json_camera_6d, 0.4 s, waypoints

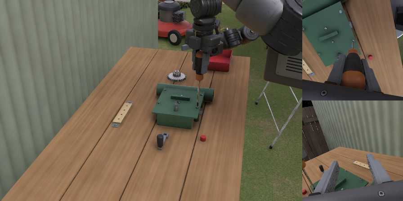R 146 -190 1410, -84 28 -47, -55 -41 73, 54. L 161 -108 1235, -2 88 48, 65 37 -67, 29. Base. Camera 721, -1 -87 -49
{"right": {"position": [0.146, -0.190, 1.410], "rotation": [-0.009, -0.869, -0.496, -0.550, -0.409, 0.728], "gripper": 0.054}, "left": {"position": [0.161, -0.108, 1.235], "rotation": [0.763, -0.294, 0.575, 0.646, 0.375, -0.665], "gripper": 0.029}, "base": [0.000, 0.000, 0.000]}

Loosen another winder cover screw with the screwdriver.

{"right": {"position": [0.146, -0.190, 1.410], "rotation": [-0.009, -0.868, -0.496, -0.550, -0.410, 0.728], "gripper": 0.054}, "left": {"position": [0.160, -0.105, 1.236], "rotation": [1.000, 0.029, -0.006, -0.019, 0.490, -0.871], "gripper": 0.000}, "base": [0.000, 0.000, 0.000]}
